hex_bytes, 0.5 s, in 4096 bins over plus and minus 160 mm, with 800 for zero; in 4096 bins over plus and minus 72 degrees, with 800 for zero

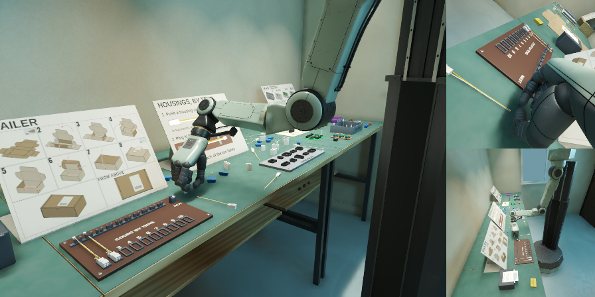R -101 357 831, -1 100 -2, -58 -2 -81, 0, tips 22 43 129, 25 70 131, 8 53 90, -13 48 80. Base. Camera 1157, 0 26 96, 100 2 0

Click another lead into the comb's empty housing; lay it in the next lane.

8FA7F290880B7F78A3FFF800800800800800800800800800800800800800800800
